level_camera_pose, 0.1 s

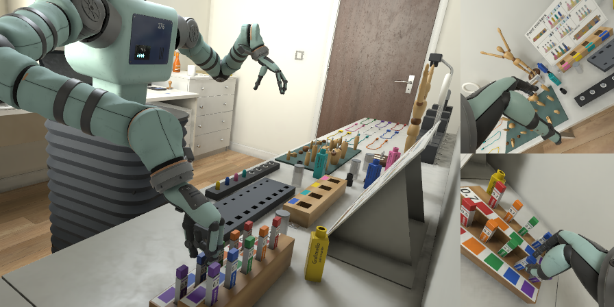R -14 308 460, 2 100 1, 81 -1 -59, 8, tips 13 25 104, 13 54 105, 6 37 60. L 151 129 1238, 0 100 0, -91 0 40, 81, tips 13 10 103, 18 -89 104, 3 -90 105. Base. Camera 396, 3 29 96, 100 -10 0
R496577365502600501581499441008t500500500i500500500m500500500 L538532560500600500409500540081t500500500i500500500m500500500 B500500500

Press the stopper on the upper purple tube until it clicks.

R496575365502600501581499441008m500500502 L538532559500600500409500540081
